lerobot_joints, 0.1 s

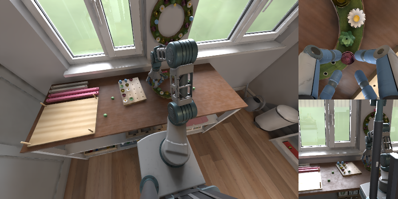R joints 22 -28 22 107 0 50 -77, 590 -26 853, 1 0 -100, 13 99 0, 45, tips 0 -31 157, 31 0 157, 0 33 157, -32 0 157. Torso joints 529. Base. Camera 10 148 1490, 56 -12 -82, -21 -98 0
{"j1.pos": 22.5, "j2.pos": -28.3, "j3.pos": 22.4, "j4.pos": 107.0, "j5.pos": 0.1, "j6.pos": 50.3, "j7.pos": -77.1, "grip.pos": 28, "thumb_x.pos": 0.0, "thumb_y.pos": -31.1, "thumb_z.pos": 156.5, "index_x.pos": 31.0, "index_y.pos": 0.0, "index_z.pos": 156.7, "middle_x.pos": 0.0, "middle_y.pos": 33.2, "middle_z.pos": 156.9, "ring_x.pos": -32.4, "ring_y.pos": 0.0, "ring_z.pos": 157.0, "t1.pos": 528.7, "forward.pos": 0.0, "left.pos": 0.0, "turn_left.pos": 0.0}

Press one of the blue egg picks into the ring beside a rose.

{"j1.pos": 18.5, "j2.pos": -26.7, "j3.pos": 23.2, "j4.pos": 101.1, "j5.pos": -0.2, "j6.pos": 55.9, "j7.pos": -70.6, "grip.pos": 34, "thumb_x.pos": 0.0, "thumb_y.pos": -36.4, "thumb_z.pos": 156.9, "index_x.pos": 36.5, "index_y.pos": 0.0, "index_z.pos": 156.7, "middle_x.pos": 0.0, "middle_y.pos": 37.3, "middle_z.pos": 157.8, "ring_x.pos": -37.5, "ring_y.pos": 0.0, "ring_z.pos": 157.4, "t1.pos": 528.5, "forward.pos": 0.0, "left.pos": 0.0, "turn_left.pos": 0.0}
